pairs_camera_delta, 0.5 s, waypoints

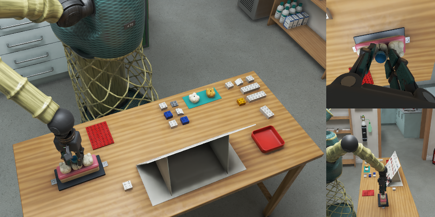R -339 188 1240, -2 63 77, -100 -7 3, 35. Base. Camera 1204, 1 -64 -77

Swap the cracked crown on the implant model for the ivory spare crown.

position x=+0 y=+0 z=+0 rotation rx=-1.3 ry=+38.6 rz=+46.7 grip=+1 | base forward=+0 left=+0 turn_left=+0.0
